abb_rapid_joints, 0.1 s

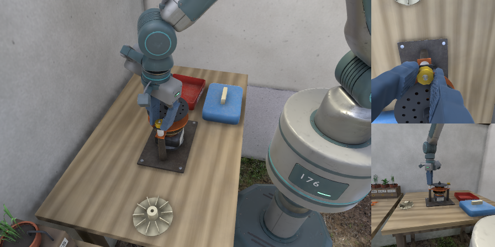R joints 53 26 106 -6 43 133, 340 -445 168, -1 -11 -99, -4 -99 11, 24. Torso joints 163. Base. Camera 711 -124 620, -61 -38 -69, -52 85 0
MoveAbsJ [53.3,26.0,105.9,-6.0,43.4,132.9], vmax, fine, tool0;
g_MoveTo 23.6;
Set_torso [162.9];
Set_base [0.0,0.0,0.0];

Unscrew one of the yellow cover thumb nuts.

MoveAbsJ [54.2,25.5,106.6,-1.3,41.3,100.4], vmax, fine, tool0;
g_MoveTo 0.0;
Set_base [0.0,-0.1,0.0];
